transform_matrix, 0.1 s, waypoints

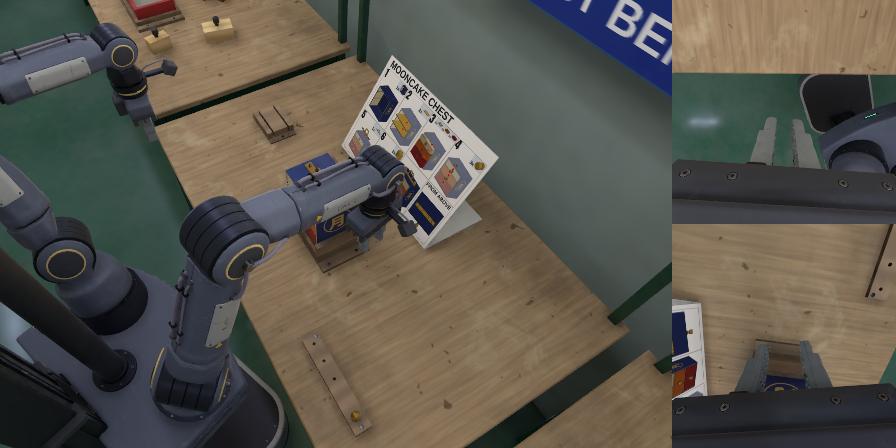R 491 -272 191, 0 0 -100, -99 12 0, 34. L 363 269 260, 0 0 -100, -42 -91 0, 16. Base. Camera 27 -556 1023, 44 36 -82, 64 -77 0
right matrix: -0.121 -0.993 0.003 0.491 -0.993 0.121 0.001 -0.272 -0.001 -0.002 -1.000 0.191; gripper: 0.034
left matrix: 0.909 -0.417 0.002 0.363 -0.417 -0.909 0.004 0.269 0.000 -0.004 -1.000 0.260; gripper: 0.016
base: 0.000 0.000 0.000

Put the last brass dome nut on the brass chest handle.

right matrix: 0.194 -0.981 0.007 0.457 -0.981 -0.194 -0.003 -0.326 0.004 -0.006 -1.000 0.151
left matrix: 0.911 -0.413 0.000 0.363 -0.413 -0.911 -0.003 0.269 0.001 0.002 -1.000 0.260
base: 0.000 0.000 0.001
